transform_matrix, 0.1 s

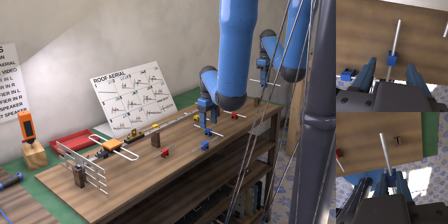R 315 -432 170, 0 0 -100, -4 -100 0, 19. L 359 -22 73, 0 0 -100, -6 -100 0, 62. Base. Camera -415 1012 666, 65 -66 -38, -72 -69 -4
right matrix: 0.999 -0.035 0.000 0.315 -0.035 -0.999 0.000 -0.432 0.000 0.000 -1.000 0.170; gripper: 0.019
left matrix: 0.998 -0.061 -0.002 0.359 -0.061 -0.998 0.002 -0.022 -0.002 -0.002 -1.000 0.073; gripper: 0.062
base: 0.000 0.000 0.000

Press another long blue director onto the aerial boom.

right matrix: 0.999 -0.035 0.001 0.315 -0.035 -0.999 0.000 -0.432 0.001 0.000 -1.000 0.170; gripper: 0.000
left matrix: 0.998 -0.061 -0.002 0.359 -0.061 -0.998 0.002 -0.021 -0.002 -0.002 -1.000 0.051; gripper: 0.036
